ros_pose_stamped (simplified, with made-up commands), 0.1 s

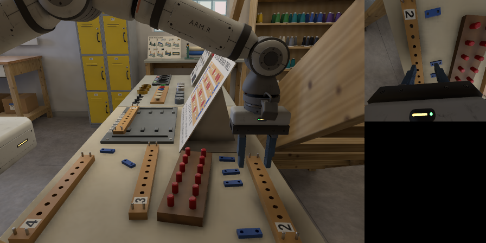R 783 -32 76, 0 0 -100, -100 3 0, 47. Camera 636 -512 348, -2 94 -35, 100 2 -1
pose: {position: {x: 0.7835, y: -0.0320, z: 0.0761}, orientation: {x: -0.698, y: 0.716, z: 0.001, w: 0.002}}
gripper: {position: 0.0466}

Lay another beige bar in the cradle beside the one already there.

pose: {position: {x: 0.8131, y: -0.0483, z: 0.0617}, orientation: {x: -0.698, y: 0.716, z: -0.002, w: 0.004}}
